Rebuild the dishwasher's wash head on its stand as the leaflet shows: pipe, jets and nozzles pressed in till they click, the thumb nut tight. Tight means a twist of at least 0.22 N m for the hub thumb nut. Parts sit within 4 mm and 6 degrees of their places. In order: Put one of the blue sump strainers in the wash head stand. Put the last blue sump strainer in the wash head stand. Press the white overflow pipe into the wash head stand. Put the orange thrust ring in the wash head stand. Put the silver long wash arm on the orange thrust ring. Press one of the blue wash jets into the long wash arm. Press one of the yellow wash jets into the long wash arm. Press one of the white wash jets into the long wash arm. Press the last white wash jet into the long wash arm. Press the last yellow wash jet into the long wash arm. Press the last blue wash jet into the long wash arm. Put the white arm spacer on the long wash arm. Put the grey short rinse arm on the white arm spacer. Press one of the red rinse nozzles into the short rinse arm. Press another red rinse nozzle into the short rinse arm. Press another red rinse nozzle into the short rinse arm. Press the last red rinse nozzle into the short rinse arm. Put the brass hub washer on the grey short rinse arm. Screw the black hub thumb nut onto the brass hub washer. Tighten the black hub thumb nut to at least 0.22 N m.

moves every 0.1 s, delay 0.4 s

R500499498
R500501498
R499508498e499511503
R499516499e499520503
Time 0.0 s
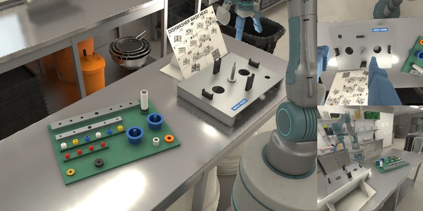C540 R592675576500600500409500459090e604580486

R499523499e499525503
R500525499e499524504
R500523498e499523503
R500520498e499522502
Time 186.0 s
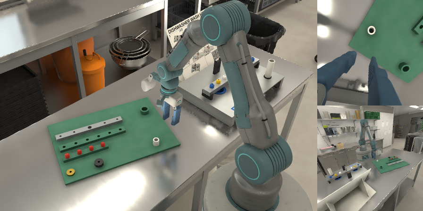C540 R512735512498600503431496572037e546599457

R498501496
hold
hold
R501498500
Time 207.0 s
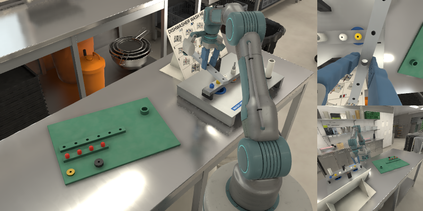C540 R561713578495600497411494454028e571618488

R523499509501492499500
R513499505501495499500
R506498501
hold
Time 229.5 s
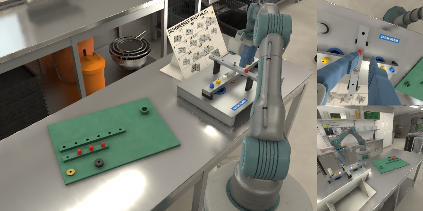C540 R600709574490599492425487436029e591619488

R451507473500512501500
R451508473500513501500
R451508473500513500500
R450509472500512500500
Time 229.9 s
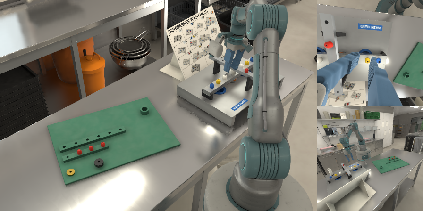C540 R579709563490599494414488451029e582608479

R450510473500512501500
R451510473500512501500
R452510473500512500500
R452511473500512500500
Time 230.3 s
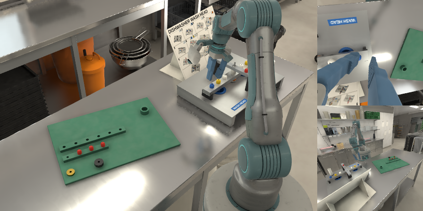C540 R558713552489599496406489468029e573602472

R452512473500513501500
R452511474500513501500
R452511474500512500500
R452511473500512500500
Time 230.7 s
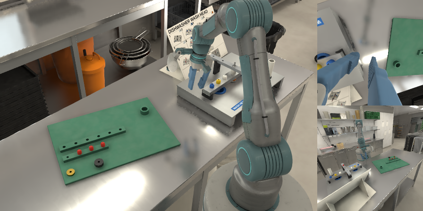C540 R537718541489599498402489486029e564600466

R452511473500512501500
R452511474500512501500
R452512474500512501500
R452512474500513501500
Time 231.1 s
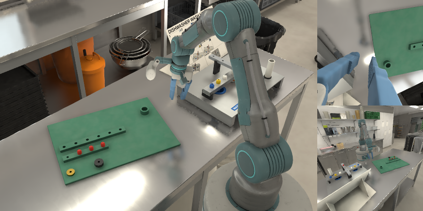C540 R516723531489599500401489505029e555600463

R452511473500513501500
R453510474500512500500
R453510474500512500500
R453510474501512501500
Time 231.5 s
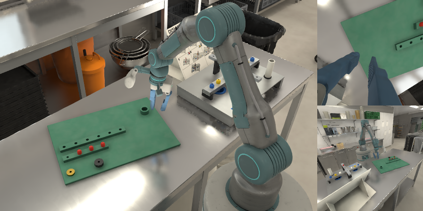C540 R495729520490599502403489523029e544602460

R453510474501513501500
R452509474500513501500
R452509474500512501500
R453508474500512501500
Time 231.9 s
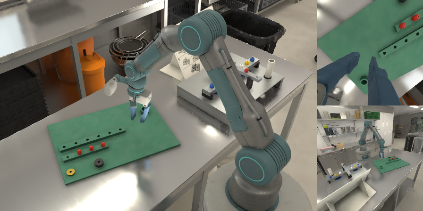C540 R474734509491600504409490541029e531606456

R456506475500512501500
R459505477500511501500
R468503482500509501500
R478501487500506501500
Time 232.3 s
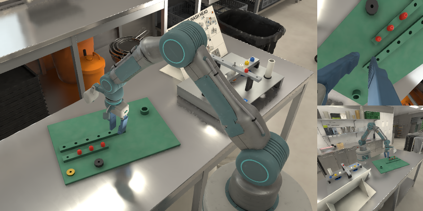C540 R453739498492599506418490557029e518613452

R488499492500503501500
R495499496
hold
hold
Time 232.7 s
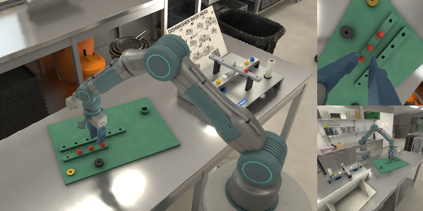C540 R435742488493599508429490570029e508621447

R501498499500500500500
hold
hold
hold
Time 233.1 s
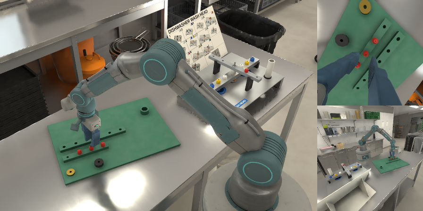C540 R431742487493599508431489572029e506623446

hold
R503498500
R504498501
hold
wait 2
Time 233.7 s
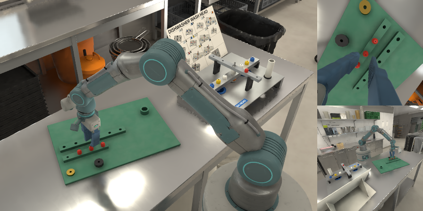C540 R431742486493599508431490572029e506623446

R499507496
R497515494
R497519495
R499516497
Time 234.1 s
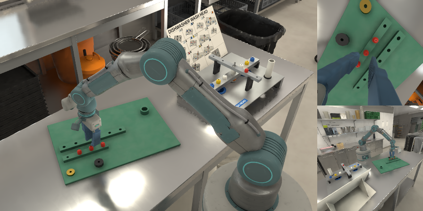C540 R432742487493599508431490572029e506623446

R502513498
R503509498
hold
R502500499
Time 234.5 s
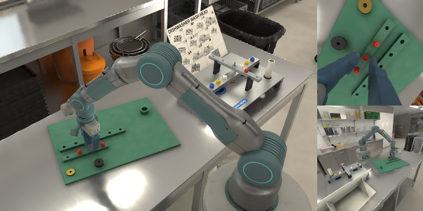C540 R430748485493599508431490571029e504626446

hold
R502498499500500500471
hold
hold
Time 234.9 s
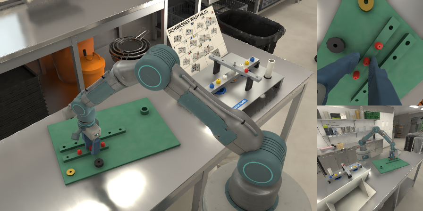C540 R431752485493599508431490571029e502628447

hold
R501499500
hold
R501496500
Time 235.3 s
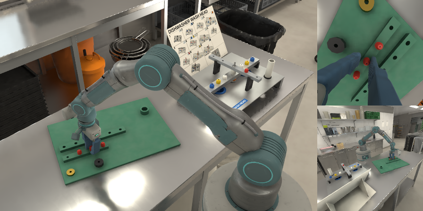C540 R431752485493599508431490571018e502628447

R501491499
R501486499
R502485499
R502488500
hold
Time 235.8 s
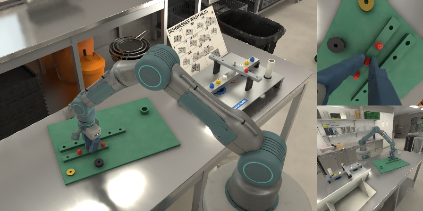C540 R431752485493599508431490571016e502628447

hold
hold
R501498499
hold
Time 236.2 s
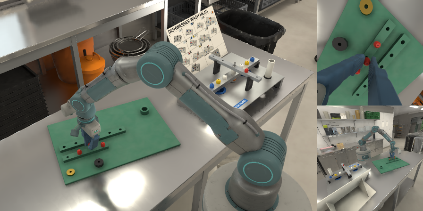C540 R431747485493599508431490571016e504625446

R501498499
R501498499
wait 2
R507491504
R513482510
R522474518500499501500
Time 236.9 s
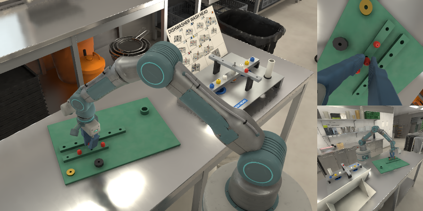C540 R431747484493599508431490571016e504625446

R528472523500498500500
R533472528500498500500
R536474531500498500500
R538477532500497500500
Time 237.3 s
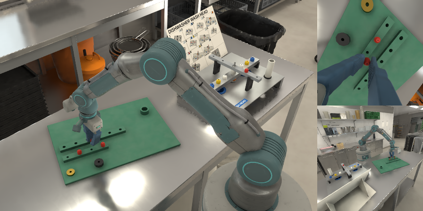C540 R434742487493599508431489571016e506622446

R539479532
R540480533500498499500
R540481533500497499500
R539483533
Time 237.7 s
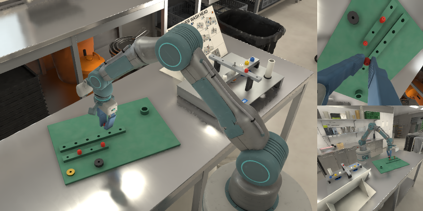C540 R448731500491599507428489569016e517613450

R539484533501498500500
R540484534501497500500
R541485534501497500500
R541486534500498500500
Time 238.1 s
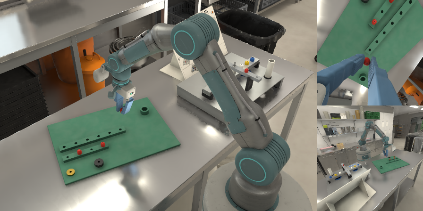C540 R465723514492599507426489566016e528608455

R540487534500498500500
R540488534500498500500
R540488534501497499500
R541489534501497499500
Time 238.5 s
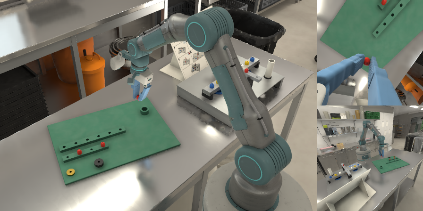C540 R482717529491599507423488563016e538605459

R541490534500498500500
R541491535500498500500
R540491535501497500500
R540492534501497500500
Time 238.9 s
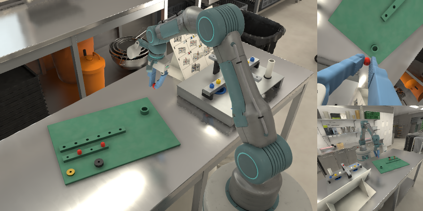C540 R496713541490599507421488560016e546604465

R541492534501498500500
R541493534500498500500
R539495533500498500500
R534497530501498500500
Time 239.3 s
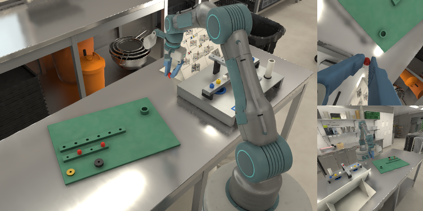C540 R516709558490599506418488557016e553607472

R529499524501498500500
R520500516
R512500509
R504499503501500499500
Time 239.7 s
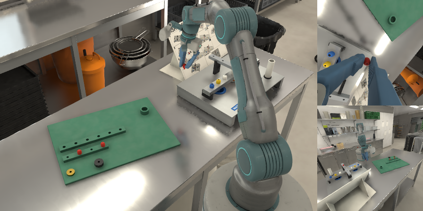C540 R533707573489599506417488554016e561612480

hold
hold
hold
hold
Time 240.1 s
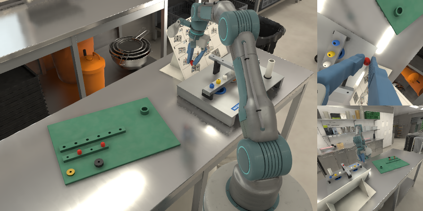C540 R541707580489599506416487553016e565616486

R500499498
B500497500
B502487500
B504474501
B506460501
B507450500
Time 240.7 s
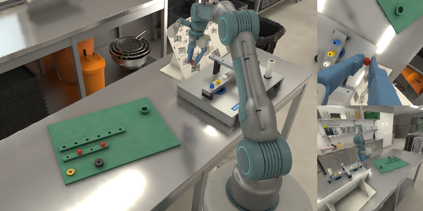C540 R541708580490599507416488552016e565616486

B508443500
B509439501
B509439501
B508444500
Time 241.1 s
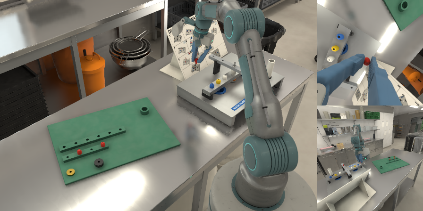C540 R548707585490599507416488552016e573617491

B507452500
B506462500
B504475500
hold
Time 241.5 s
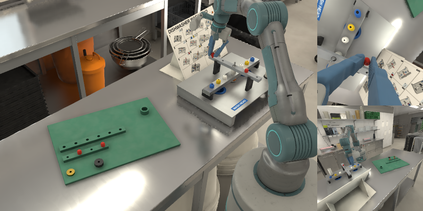C540 R570708599489599507416488552016e594616505

hold
hold
R501506499 B500499500
R502514500
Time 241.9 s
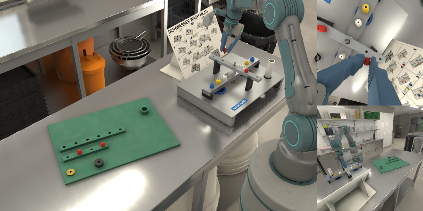C540 R584708608489599506416487552016e608616514

R501516499
R499511498
hold
R499500498
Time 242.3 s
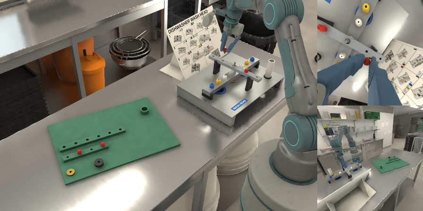C540 R584708608490599507416488552016e609617514

hold
hold
hold
hold
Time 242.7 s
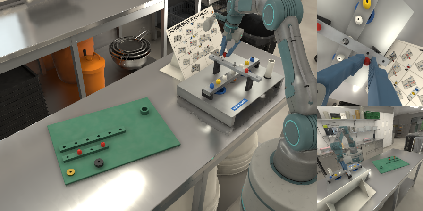C540 R584714608490599506416488552016e608618516

R499499498
R498499498
hold
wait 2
R497501493
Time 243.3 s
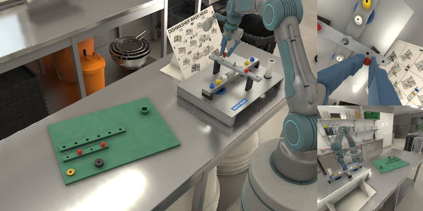C540 R584714608490599507416488552016e608618516

R494503489
R494504491
R498504496
R500504499
R501504499500500501500
